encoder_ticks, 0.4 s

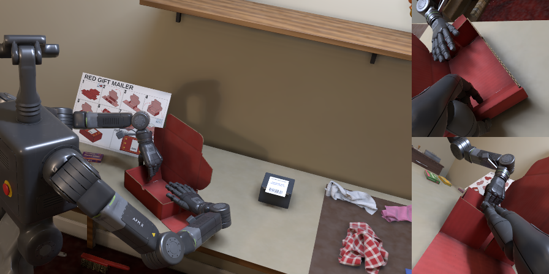R joints 38 28 -35 62 111 -74 -83, 482 -113 5, -7 55 -84, 11 84 54, 29, tips 52 105 75, 27 144 97, 4 153 102, -17 145 97, -40 125 83. L joints 57 28 -58 78 79 -79 -52, 495 110 35, 1 17 -98, 1 98 18, 16, tips 15 -25 124, 15 -69 125, 6 -43 71, -10 -40 63, -21 -40 57. Torso joints 320. Base. Camera -494 -1154 1114, 63 61 -48, 74 -67 12
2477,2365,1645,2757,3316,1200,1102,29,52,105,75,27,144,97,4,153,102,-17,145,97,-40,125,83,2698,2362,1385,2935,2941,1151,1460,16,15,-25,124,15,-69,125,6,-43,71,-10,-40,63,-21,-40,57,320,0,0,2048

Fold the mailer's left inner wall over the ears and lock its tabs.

2469,2361,1641,2744,3311,1201,1093,31,54,102,78,27,144,97,4,153,102,-17,145,97,-40,121,88,2706,2343,1358,2916,2905,1145,1474,0,16,-38,122,16,-60,123,6,-43,70,-10,-41,62,-21,-40,57,320,0,0,2048
